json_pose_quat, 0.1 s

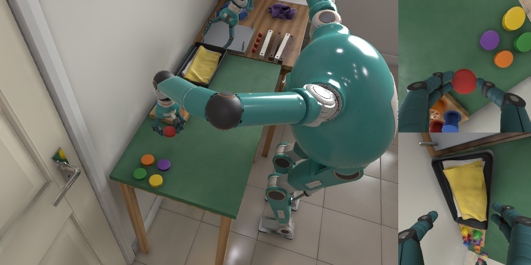R 533 -271 137, 40 32 -86, -92 14 -38, 100, tips 0 -59 146, 12 58 147, -12 57 147. L 537 291 90, -1 0 -100, 71 70 -1, 38, tips 0 28 145, 12 -26 146, -12 -28 146. Base. Camera 181 1010 1009, 21 -62 -76, -94 -33 1
{"right": {"position": [0.533, -0.271, 0.137], "rotation": [0.265, -0.657, 0.706, -0.021], "gripper": 0.100, "thumb": [0.000, -0.059, 0.146], "index": [0.012, 0.058, 0.147], "middle": [-0.012, 0.057, 0.147]}, "left": {"position": [0.537, 0.291, 0.090], "rotation": [0.004, -0.385, -0.923, 0.002], "gripper": 0.038, "thumb": [0.000, 0.028, 0.145], "index": [0.012, -0.026, 0.146], "middle": [-0.012, -0.028, 0.146]}, "base": [0.000, 0.000, 0.000]}

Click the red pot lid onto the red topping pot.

{"right": {"middle": [-0.012, 0.058, 0.147]}, "left": {"position": [0.547, 0.267, 0.097], "rotation": [0.005, -0.385, -0.923, 0.002], "gripper": 0.023, "thumb": [0.000, -0.004, 0.131], "index": [0.012, 0.000, 0.136], "middle": [-0.012, -0.001, 0.137]}}
